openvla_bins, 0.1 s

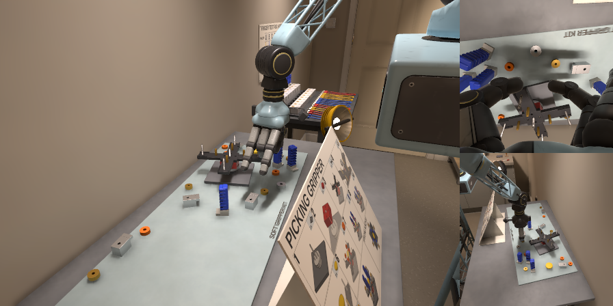R 128 7 879, 3 91 42, -51 38 -77, 41, tips 0 -34 159, 30 124 157, 0 30 160, -30 119 162. Camera 505, -4 -90 -43

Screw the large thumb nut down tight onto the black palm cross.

134 139 129 127 117 123 73 128 127 124 128 132 126 128 133 129 128 130 126
